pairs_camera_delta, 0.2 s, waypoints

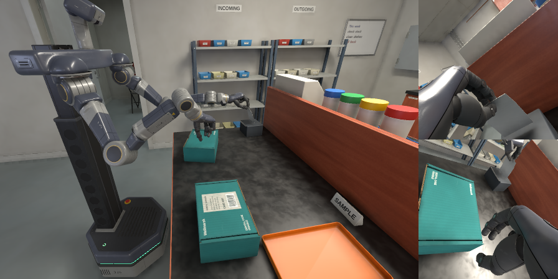R -24 -16 857, 7 86 51, 59 -44 67, 30, tips 15 24 125, 24 69 125, 7 70 125, -10 40 67, -22 39 60. L 234 -204 1173, 70 56 45, -68 71 17, 0, tips 15 -41 123, 23 -53 125, 6 -53 124, -10 -40 60, -21 -40 54. Base. Camera 1337, -2 -90 -44

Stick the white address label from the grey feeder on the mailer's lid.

R: position x=+12 y=+0 z=+5 rotation rx=-0.5 ry=-3.3 rz=-1.8 grip=+1 thumb thumb_x=+0 thumb_y=+0 thumb_z=+0 index index_x=+0 index_y=+0 index_z=+0 middle middle_x=+0 middle_y=+0 middle_z=+0 ring ring_x=+0 ring_y=+1 ring_z=-1 little little_x=+0 little_y=+0 little_z=+0 | L: position x=+3 y=-24 z=-11 rotation rx=+0.0 ry=+0.0 rz=+0.0 thumb thumb_x=+0 thumb_y=-7 thumb_z=-3 index index_x=-1 index_y=+3 index_z=-1 middle middle_x=+0 middle_y=+3 middle_z=-1 ring ring_x=+0 ring_y=-1 ring_z=-2 little little_x=+0 little_y=-1 little_z=-2
